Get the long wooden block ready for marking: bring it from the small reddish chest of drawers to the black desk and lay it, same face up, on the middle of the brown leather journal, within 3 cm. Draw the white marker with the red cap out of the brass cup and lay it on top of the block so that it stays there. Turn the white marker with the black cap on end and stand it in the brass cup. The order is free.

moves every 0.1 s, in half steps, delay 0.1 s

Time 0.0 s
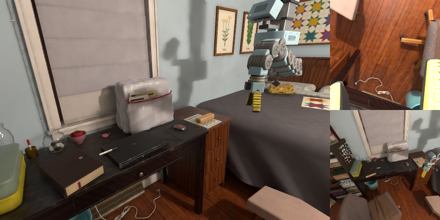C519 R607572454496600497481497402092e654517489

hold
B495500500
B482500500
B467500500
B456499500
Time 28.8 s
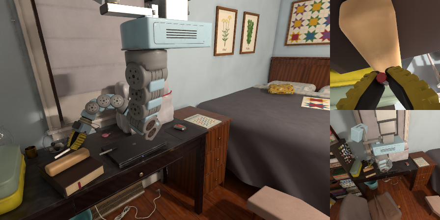C519 R380614442462575446582500443005e456588489

hold
hold
R501506502497502502500
R501512502494502505500
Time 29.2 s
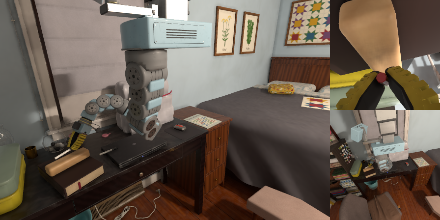C519 R380614442462575446582500442005e456588489

R501516502490500507500
R500518503490500507500
R500518503494502505500
R501514502
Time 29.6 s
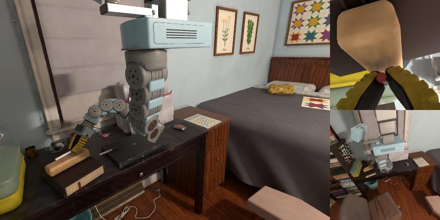C519 R380618443459570441582500442005e460594488

R500508500
R500504500500500500527
R500502500
hold
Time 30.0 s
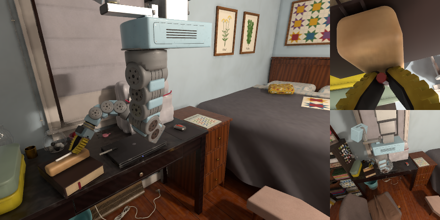C519 R381620443458569441581500442011e461596487

hold
hold
hold
R500482500
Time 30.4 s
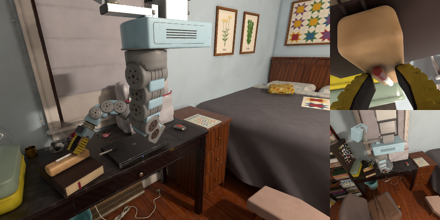C519 R380620443458569441581500442033e461596487

R499462506501504502500
R494462522506512505500
R491472539511520509500
R494484563516526508500e535482507
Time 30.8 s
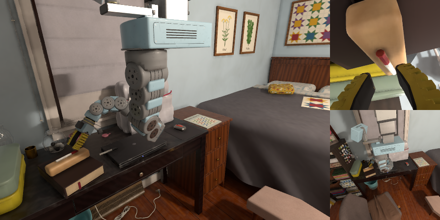C519 R380613446452570447577504436034e462591489

R501496583516530506500e541492505
R512512595511530505500
R527528592508524504495e558524495
R553540570504516502500e570540484
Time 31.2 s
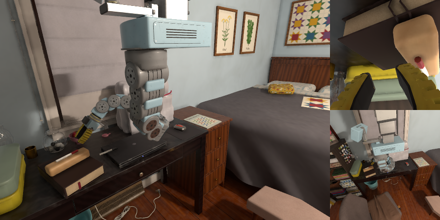C519 R381614465440572466562515423033e471588490

R574546548500510500495
R588550530496504498500
R589544517492496496500
R584536511490492493500
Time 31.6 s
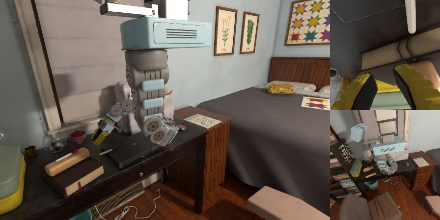C519 R398624474438572469557514419026e489597486

R577530508487490489500
R566524509487490489500e533498505
R554520510490490490500e529482513
R537516510494492492500e517488510
